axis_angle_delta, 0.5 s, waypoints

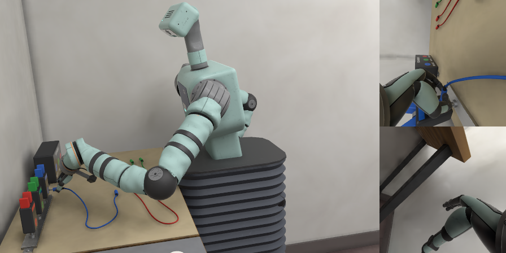R 64 -336 622, 31 -27 -91, 70 -58 42, 81, tips 13 -10 103, 18 89 104, 3 90 105. L 574 128 846, 59 0 -81, 1 100 0, 2, tips 15 -29 90, 15 -50 91, 5 -38 53. Base. Camera 346 1390 1358, -17 -95 -26, -98 19 -5

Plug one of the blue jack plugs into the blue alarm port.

right position: 0.0 0.0 0.0; thumb: 0.0 0.0 0.0; index: 0.0 0.0 0.0; middle: 0.0 0.0 0.0
left position: 0.5 0.0 0.0; rotation: 0.01 -0.66 0.75 0.1; gripper: 0.0; thumb: 0.0 -0.4 -0.2; index: 0.1 0.4 -0.2; middle: 0.0 0.0 0.0
